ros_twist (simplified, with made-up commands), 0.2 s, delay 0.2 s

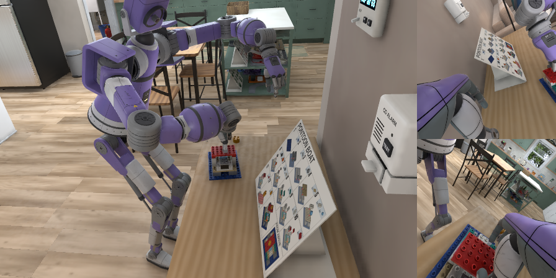R 413 -62 111, 0 0 -100, -45 90 0, 35, tips 15 13 111, 15 81 112, 7 44 68, -10 41 61. L 549 167 264, 1 1 -100, -64 77 0, 26, tips 15 -18 124, 15 -75 125, 7 -44 74, -10 -40 66. Base. Camera 789 -979 761, -37 77 -52, 92 39 -7

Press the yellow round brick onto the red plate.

right_twist: {linear: {x: 0.002, y: 0.000, z: 0.004}, angular: {x: 0.00, y: 0.00, z: 0.00}}
right_gripper: {position: 0.035}
right_thumb: {thumb_x: 0.000, thumb_y: 0.000, thumb_z: 0.000}
right_index: {index_x: 0.000, index_y: 0.000, index_z: 0.000}
right_middle: {middle_x: 0.000, middle_y: 0.000, middle_z: 0.000}
right_ring: {ring_x: 0.000, ring_y: 0.000, ring_z: 0.000}
left_twist: {linear: {x: 0.000, y: 0.000, z: 0.000}, angular: {x: 0.00, y: 0.00, z: 0.00}}
left_gripper: {position: 0.027}
left_thumb: {thumb_x: 0.000, thumb_y: 0.000, thumb_z: 0.000}
left_index: {index_x: 0.000, index_y: 0.000, index_z: 0.000}
left_middle: {middle_x: 0.000, middle_y: 0.000, middle_z: 0.000}
left_ring: {ring_x: 0.000, ring_y: 0.000, ring_z: 0.000}
cmd_vel: {linear: {x: 0.000, y: 0.000}, angular: {z: 0.00}}
